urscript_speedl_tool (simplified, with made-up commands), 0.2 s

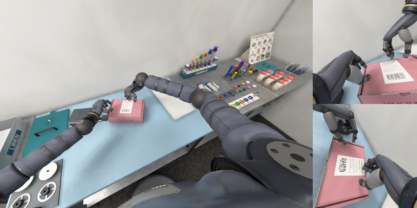R -168 532 491, 2 100 -1, -88 3 48, 30, tips 15 24 124, 21 70 125, 4 69 125, -12 70 122, -28 71 109. L -298 531 433, 26 76 59, 24 54 -81, 12, tips 14 -27 125, 16 -63 126, 6 -44 74, -10 -40 66, -22 -39 60. Base. Head -19 50. Camera 1508, 0 76 65, 100 0 0

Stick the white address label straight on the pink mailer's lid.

right: speedl(in_tool([0.000, 0.000, 0.000, 0.00, 0.00, 0.00]), a=5)
right: rq_move(175)
right: set_thumb([0.000, 0.000, 0.000])
right: set_index([0.000, 0.000, 0.000])
right: set_middle([0.000, 0.000, 0.000])
right: set_ring([0.000, 0.000, 0.000])
right: set_little([0.000, 0.000, 0.000])
left: speedl(in_tool([0.005, 0.003, -0.012, 0.00, 0.00, 0.00]), a=5)
left: rq_move(233)
left: set_thumb([-0.001, -0.004, -0.005])
left: set_index([0.000, 0.000, 0.000])
left: set_middle([0.000, 0.000, 0.000])
left: set_ring([0.000, 0.000, 0.000])
left: set_little([0.000, 0.000, 0.000])
set_base([0.000, 0.000, 0.00])
set_head([0.00, 0.00])
